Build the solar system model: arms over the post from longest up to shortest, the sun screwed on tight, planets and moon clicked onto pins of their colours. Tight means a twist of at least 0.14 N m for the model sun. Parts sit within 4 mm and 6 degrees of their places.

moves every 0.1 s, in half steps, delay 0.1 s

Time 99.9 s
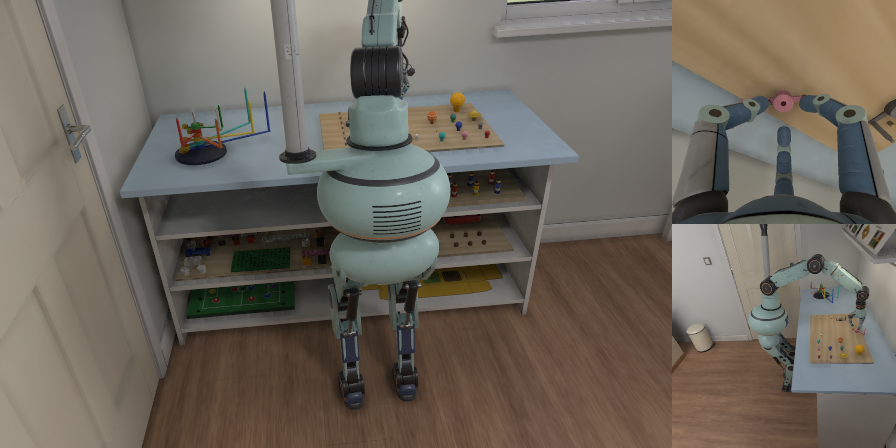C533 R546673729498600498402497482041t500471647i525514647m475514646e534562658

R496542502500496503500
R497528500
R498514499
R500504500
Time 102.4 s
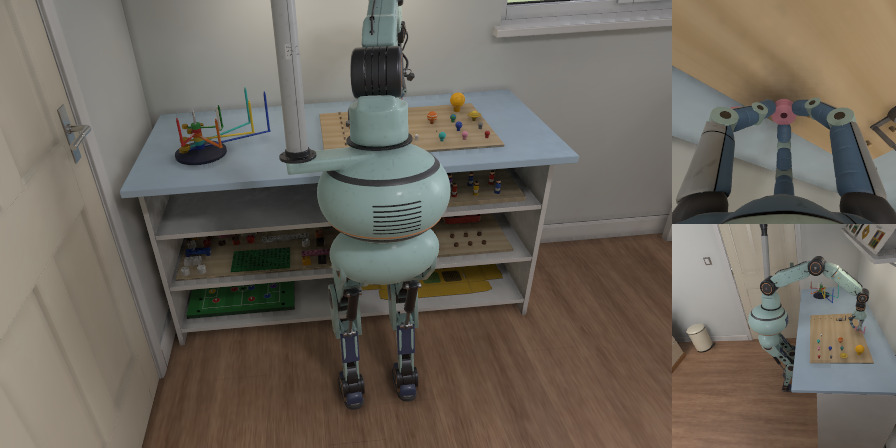C533 R545675729497600498402496479023t500481646i516510646m482511646e535565659

R451468479500510500500
R432464471500516500500
R416460466498520499500
R408456463498524499500t500512495m515491493
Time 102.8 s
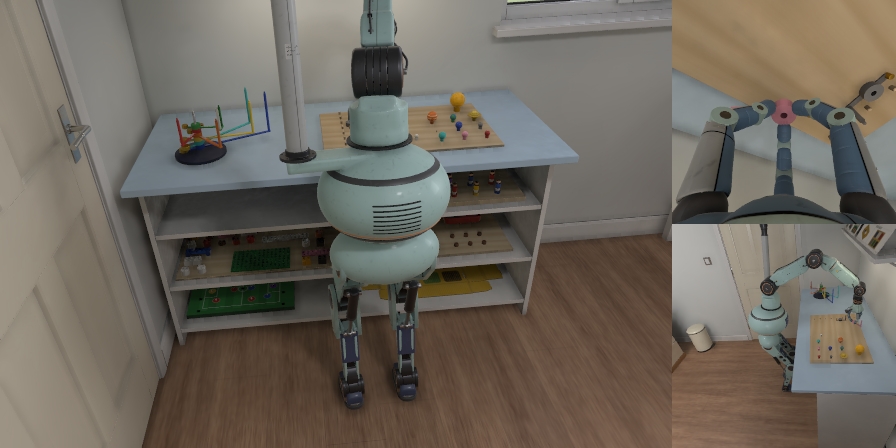C533 R533667724497600498401497489023t500481646i516510646m482511646e529555655

R409456461497526500500
R411456463499528502500t500513494i485490491m517490491
R409456461500530500500t500515493i483489490m518489490
R409456461498530499500t500516492i482488489m519489489
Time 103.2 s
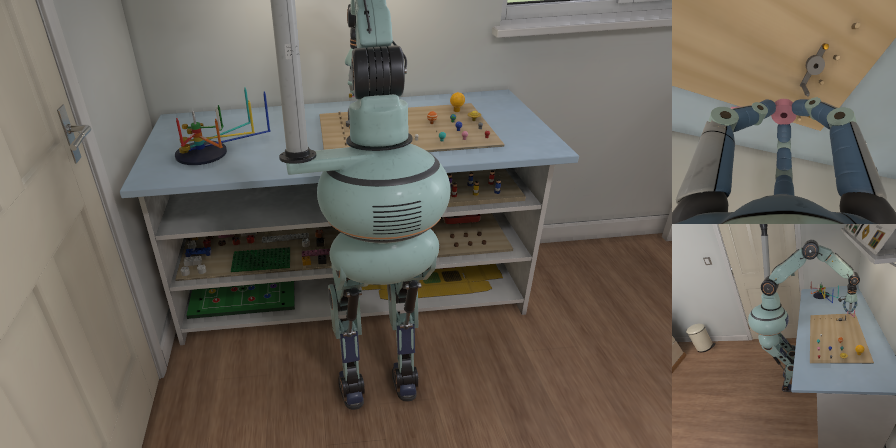C533 R513658716497600499400497509023t500481646i516509646m482510646e519544648

R411458463498532499500
R413458464497534500500
R410458464497536500500
R411460463498536499500
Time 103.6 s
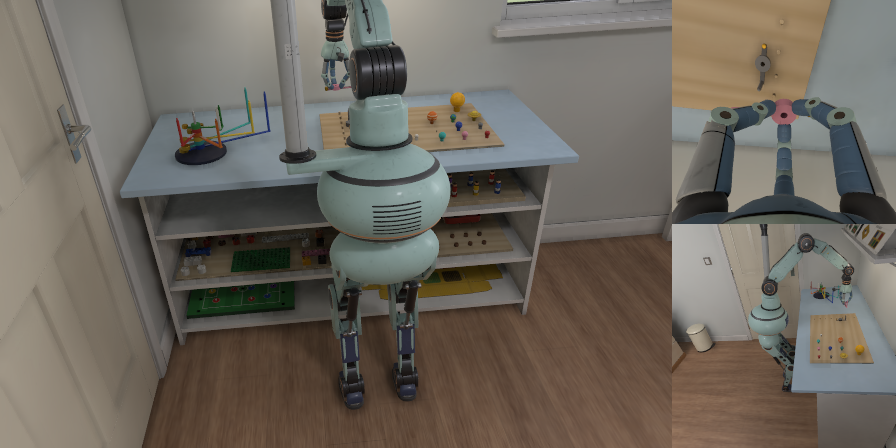C533 R494648708498600499406498533023t500481646i517509646m483511646e510535640

R409464461498536499500
R411466463500536500500
R413470464500536500500
R411476463498538499500
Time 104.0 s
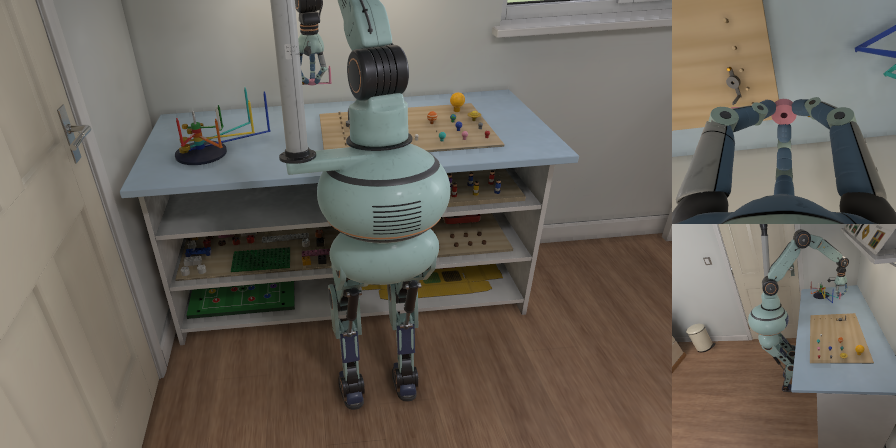C533 R474640699498600499418499558023t500481646i517509646m483511646e502530633

R410480464498536499500
R410482464499536502500
R408484463499536502500
R405488461500536500500
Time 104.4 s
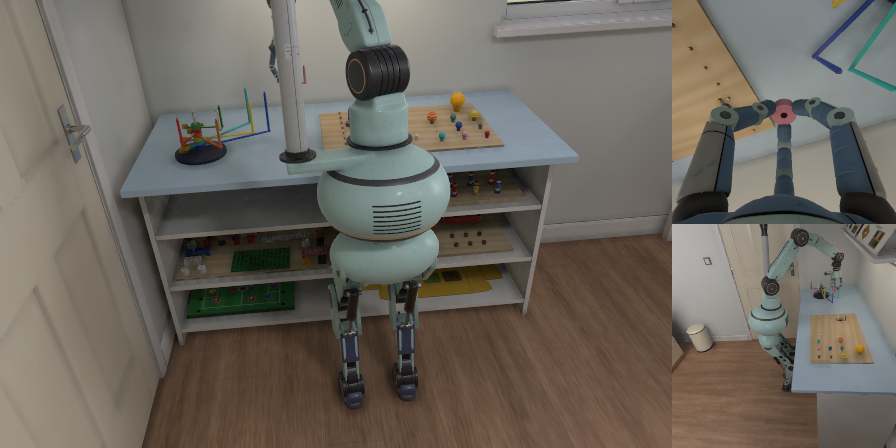C533 R454636691499600499437500578023t500481646i517509646m483511646e495528628

R402494458500538500500
R402496458500536500500
R402498458500534500500
R401500460500534500500
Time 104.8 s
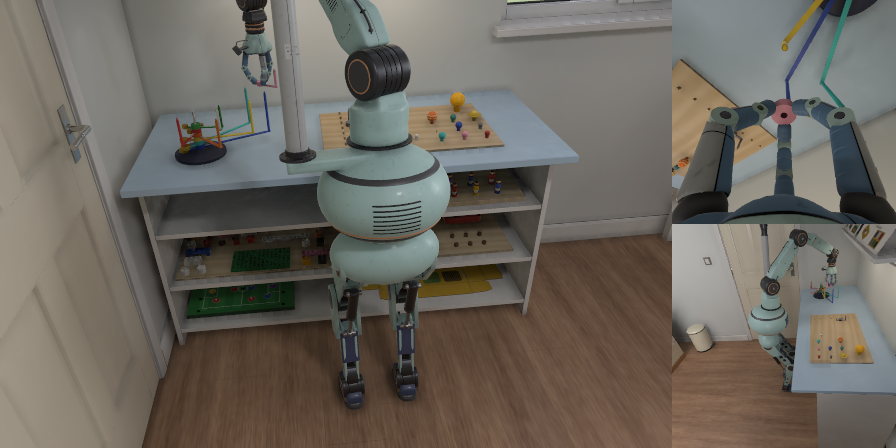C533 R430634681500600500463500593023t500481646i517509646m483511646e483531624

R402500461500532500500
R403500460500530500500
R402500458500528500500
R399500459499526502500
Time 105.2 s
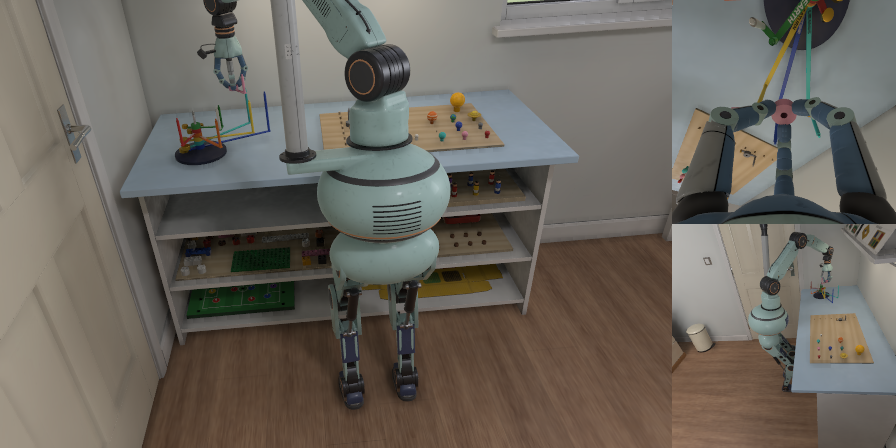C533 R409634672501600500485500599023t500481646i517509646m483511646e471538622

R403500460500524503500
R411500463502520501500t500513494i485490492m515489492
R422502468500516500500t500511495i488492493m512491493
R445506477500510500500
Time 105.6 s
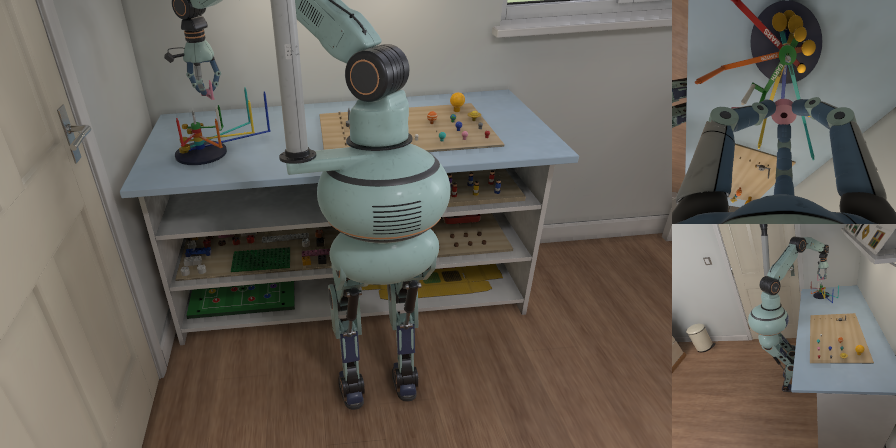C533 R391634665500600500499500600023t500481646i517509646m483510646e462545620

R468510487499506502500
R486506495
hold
hold
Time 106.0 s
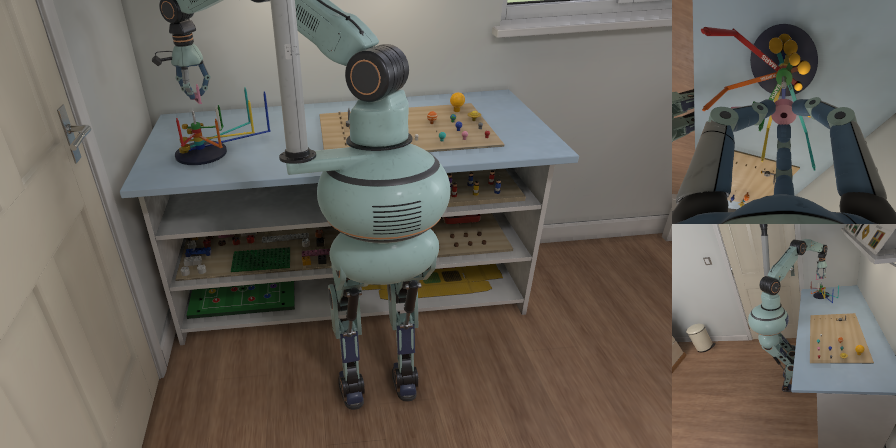C533 R385636662500600500504500600023t500481646i517509646m482510646e457551619

R492514497
R487528493
R486538492
R487534493
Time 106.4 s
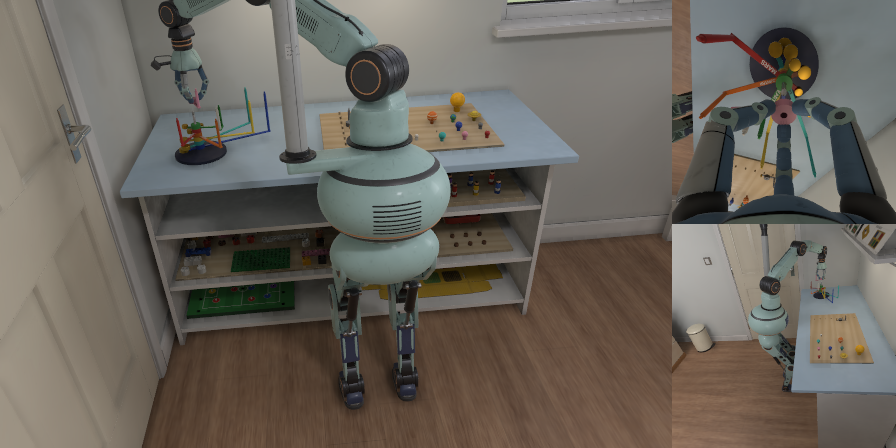C533 R383640662500600500504500600023t500481646i517509646m482510646e455552619

R494530495
R498522499
R500520500
R500516500
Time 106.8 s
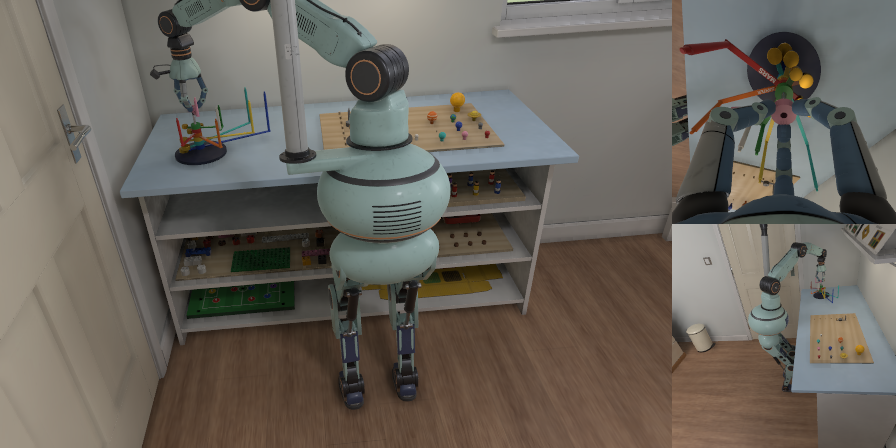C533 R382646661500600500504500600023t500481646i517509646m482510646e454556619

R500510500
hold
hold
hold
R500510500
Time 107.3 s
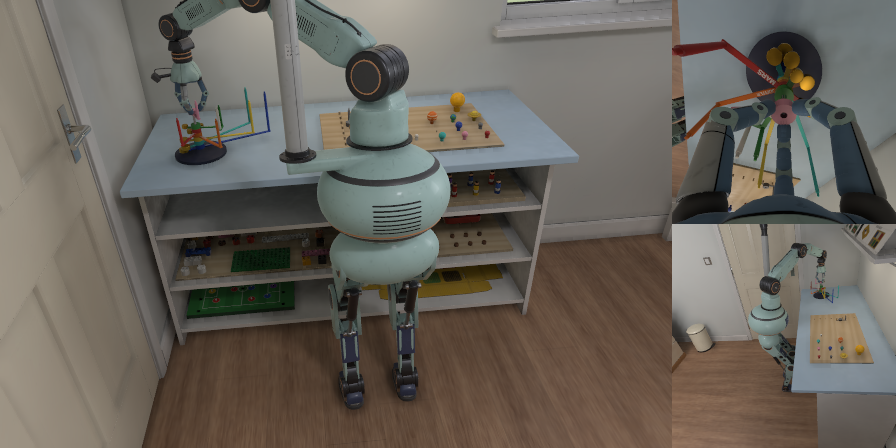C533 R382648661500600500504500600023t500481646i517509646m482510646e453557619

R500522500
R500532500
R500534500
R500528500
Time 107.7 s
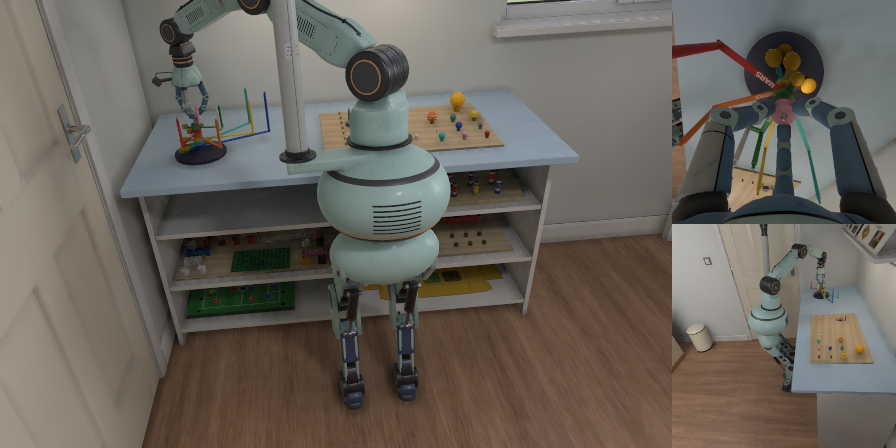C533 R382652661500600500504500600023t500481646i517509646m482510646e452558620

R500518500t500509496i491493495m510494495
R500508500t500503499i497498499m503498499
Rt500499500i501501500m499500500
Rt500497500i503502500m497501500
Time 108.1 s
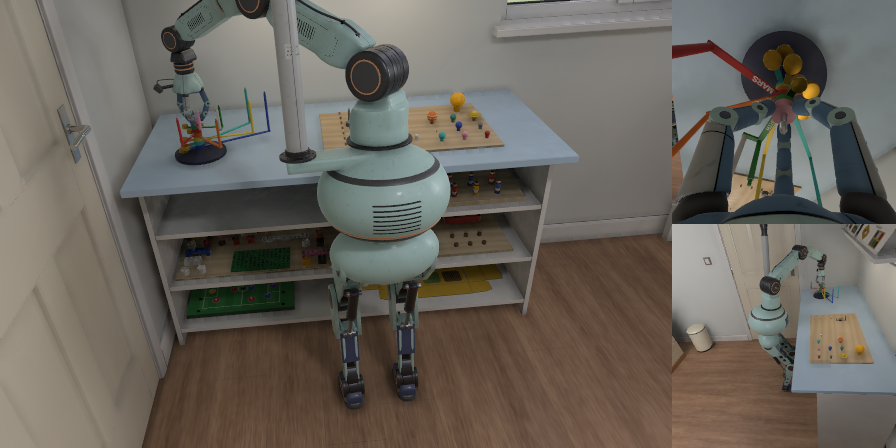C533 R382656661500600500504500600024t500480646i517509646m482511646e452560620

Rt500495500i504502500m496502500
Rt500494500i505503500m494503500
Rm497502500
hold
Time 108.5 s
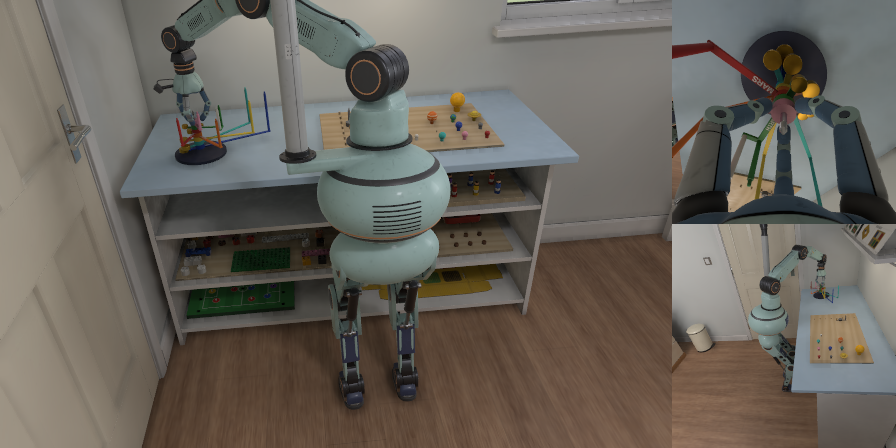C533 R382656661500600500504500600034t500475647i521512646m478513646e452560620

hold
hold
R500484500
R502462501
R506434502
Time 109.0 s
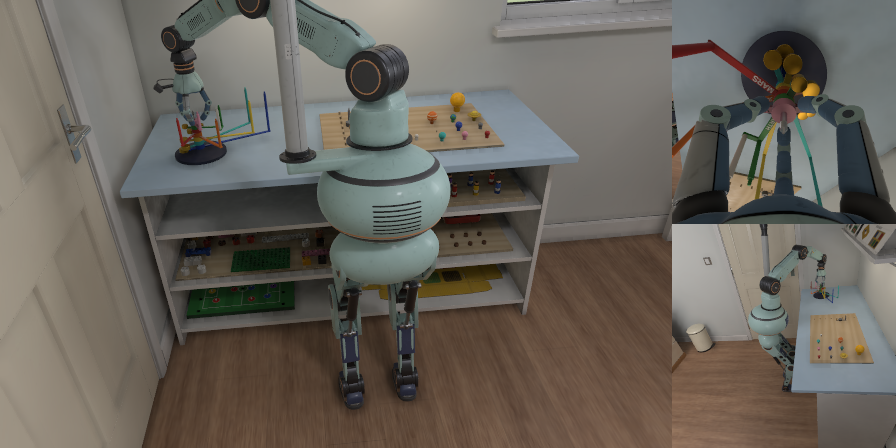C533 R382655661500600500504500600038t500473647i524513646m476514646e452560620

R515416503t500499500i501501500m499501500
R533422509501502498500
R556440518
R585464529500506500500
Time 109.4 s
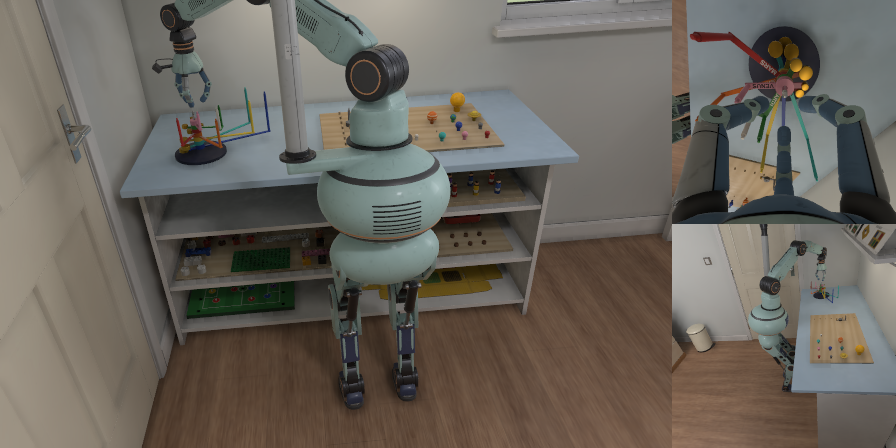C533 R386639662500600500504500600040t500472647i524514646m476514646e457550619

R607484536500510500500
R616496537498510499500
R618500538498510499500
R618504538500512500500
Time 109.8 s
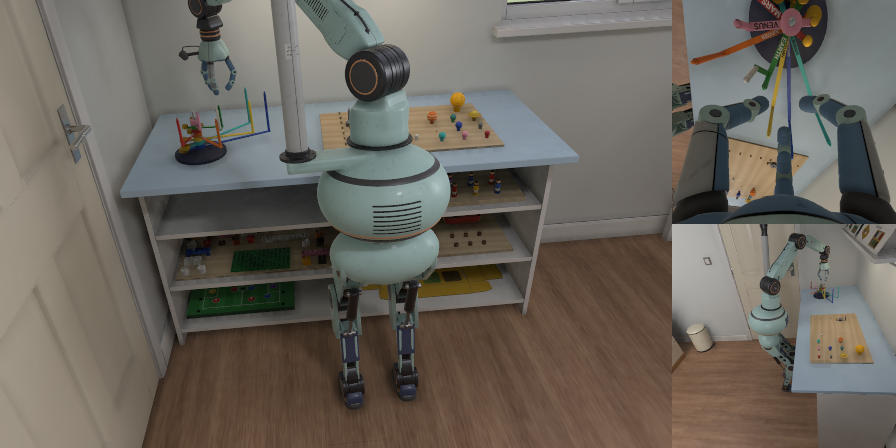C533 R407635669499600500510500600041t500472647i524514646m476514646e471537620

R619508540501514498500
R619512540500514497500
R616518537500514497500
R618526538501514498500
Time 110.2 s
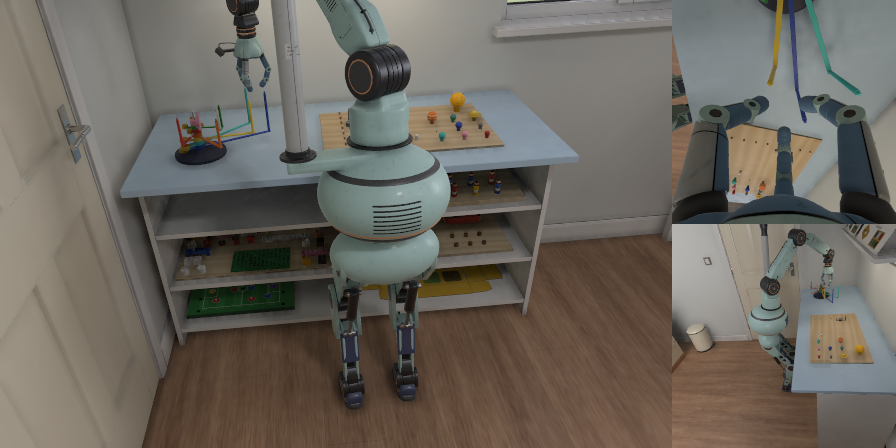C533 R433636678499600500519500598041t500472647i524514646m476514646e484529623

R616530537500516500500
R615538536498516499500
R609542537501514498500
R607546536501512498500
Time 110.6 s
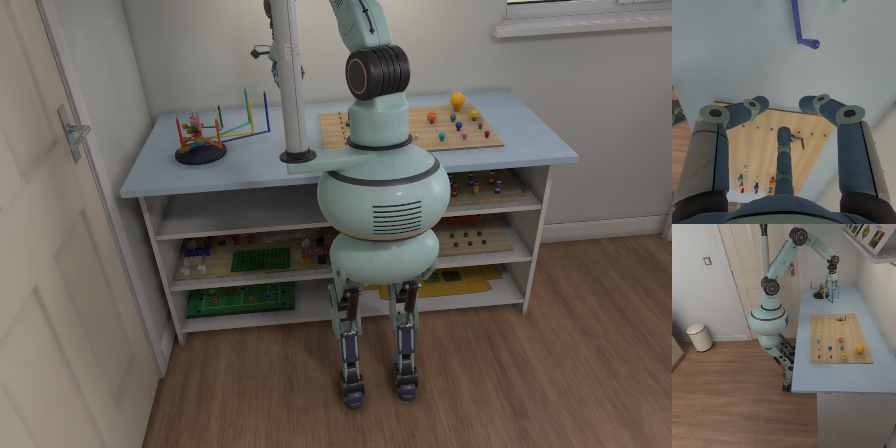C533 R462644687499600500532501595041t500472647i524514646m476514646e497527628

R609550534501512498500
R607552536501512498500
R607554536500512500500
R603554535500510500500
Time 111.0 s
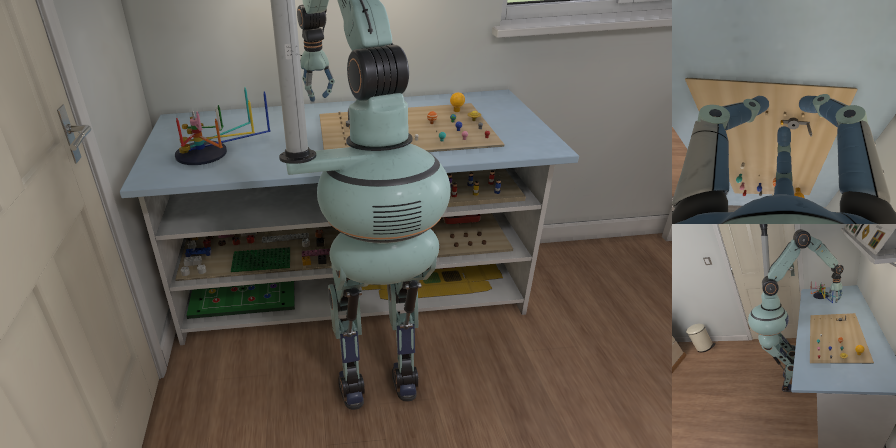C533 R485655695499600500541500591041t500472647i524514646m476514646e506532636

R595548532501508498500
R576540525501506498500
R553532516501504498500
R530528510
